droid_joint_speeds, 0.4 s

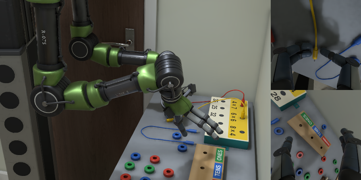R joints 8 -11 122 25 -104 40, 477 -231 142, 61 -9 -79, 50 -72 47, 126, tips 0 -75 146, 12 74 147, -12 74 147. L joints -14 -6 97 36 -70 116, 432 69 1, 0 0 -100, 31 -95 0, 18, tips 0 19 129, 12 -17 131, -12 -17 131. Torso joints 695. Base. Camera 294 -1109 713, -1 90 -44, 100 1 0

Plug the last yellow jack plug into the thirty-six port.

[0.00, 0.00, 0.00, 0.00, 0.00, 0.00, 0.00, 0.000, 0.000, 0.000, 0.000, 0.000, 0.000, 0.000, 0.000, 0.000, -0.01, 0.00, -0.01, -0.02, 0.01, 0.01, 0.96, 0.000, -0.015, 0.002, 0.000, 0.018, 0.000, 0.000, 0.018, 0.000, 0.000, 0.000, 0.000, 0.000]
